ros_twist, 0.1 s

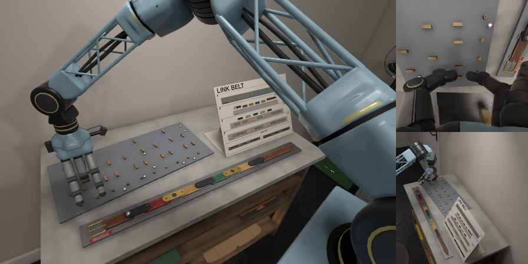R 757 222 78, -7 1 -100, -99 15 7, 16, tips 0 -21 158, 30 125 157, 0 19 160, -30 123 159. Camera 161 298 633, 57 -57 -59, -67 -74 6

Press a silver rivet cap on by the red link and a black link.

twist: {linear: {x: 0.250, y: 0.062, z: -0.033}, angular: {x: 0.00, y: 0.00, z: 0.00}}
gripper: {position: 0.016}
thumb: {thumb_x: 0.000, thumb_y: 0.000, thumb_z: 0.000}
index: {index_x: 0.000, index_y: 0.000, index_z: 0.000}
middle: {middle_x: 0.000, middle_y: 0.000, middle_z: 0.000}
ring: {ring_x: 0.000, ring_y: 0.000, ring_z: 0.000}
